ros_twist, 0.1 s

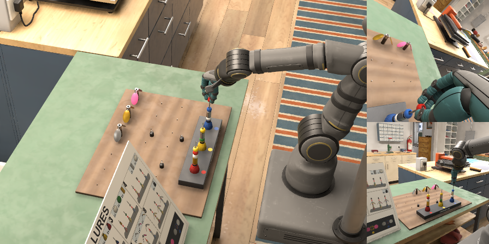R 366 -72 143, 0 0 -100, 64 -77 0, 7, tips 13 30 104, 20 49 105, 6 50 105. Base. Camera 171 1218 1232, 15 -72 -67, -97 -23 3

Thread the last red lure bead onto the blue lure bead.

twist: {linear: {x: 0.005, y: 0.000, z: -0.039}, angular: {x: 0.00, y: 0.00, z: 0.00}}
gripper: {position: 0.000}
thumb: {thumb_x: -0.002, thumb_y: -0.028, thumb_z: 0.011}
index: {index_x: 0.010, index_y: 0.018, index_z: 0.009}
middle: {middle_x: -0.002, middle_y: 0.017, middle_z: 0.012}
cmd_vel: {linear: {x: 0.000, y: 0.000}, angular: {z: 0.00}}
